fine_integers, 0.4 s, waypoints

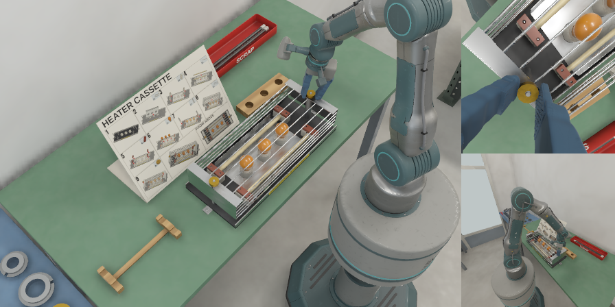R 427 -97 125, 10 7 -99, 83 55 13, 28. Base. Camera -171 858 1347, 41 -41 -82, -72 -69 -2
42708,-9693,12475,14575,27121,1724,2828,0,0,0

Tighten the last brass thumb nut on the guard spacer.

42755,-10863,12448,24593,17843,1126,1930,-3,1,0
